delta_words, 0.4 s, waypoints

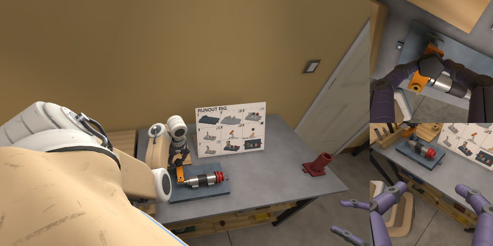R 402 446 128, -54 60 59, 74 0 67, 71, tips 0 -45 146, 0 44 146. L -32 648 424, 0 100 0, 80 0 60, 32, tips 0 24 146, 0 -24 146. Base. Head 47 43. Camera 1613, 0 68 73, 100 0 0

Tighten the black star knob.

R right 0 close 1t500499500i500500500 L right 0 cw 3 close 13t500501500i500499500 B500500500
